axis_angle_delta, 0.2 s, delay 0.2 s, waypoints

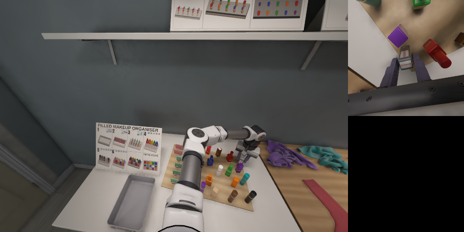R 743 -370 73, 0 0 -100, 46 89 0, 30. Base. Camera 258 9 713, 82 8 -57, 10 -99 0

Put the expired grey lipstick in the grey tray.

position: 0.0 0.1 0.1; rotation: 0.05 0.00 -1.00 0.2; gripper: 0.0
base: 0.0 0.0 0.0
